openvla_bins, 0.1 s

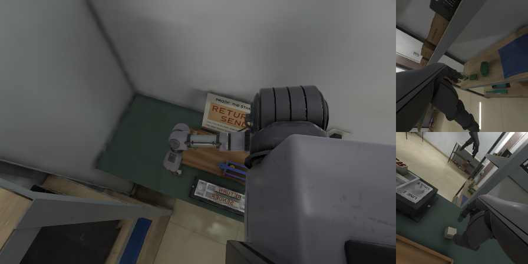R -103 186 905, 0 46 89, -39 82 -42, 16, tips 15 25 124, 22 68 125, 5 44 74, -11 40 66, -27 38 59. L -150 629 615, -3 69 72, 96 -18 22, 96, tips 15 12 123, 26 -105 124, 5 -106 125, -16 -106 122, -40 -102 103. Base. Head -83 66. Camera 1751, 0 -41 -91

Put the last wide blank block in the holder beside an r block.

128 130 132 128 128 128 42 128 128 128 128 128 128 128 128 128 128 128 128 128 128 128 128 128 128 128 128 128 255 128 128 128 128 128 128 128 128 128 128 128 128 128 128 128 128 128 128 128 128
